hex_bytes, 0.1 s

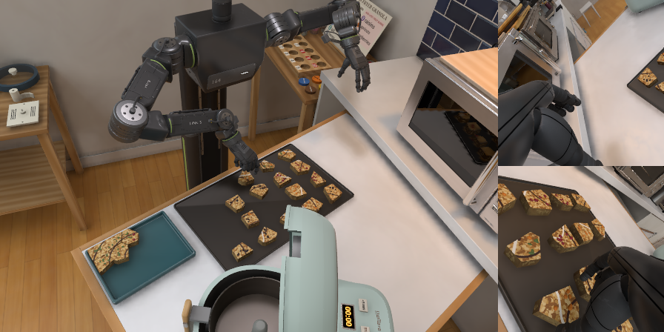R 37 930 915, -1 100 0, 87 1 -49, 40, tips 12 4 104, 13 75 105, 5 37 62, -9 34 56, -18 33 50. L 375 694 1109, 0 100 0, -53 0 85, 81, tips 13 10 103, 18 -89 104, 3 -90 105, -11 -90 102, -24 -88 86. Base. Camera 991, 3 71 71, 100 -5 0

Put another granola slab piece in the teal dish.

8E88698128007FD7C88138008008008008008008008008008008008008008008007FB7FF801800800800000800800800800800800800800800800800800800800800800800800
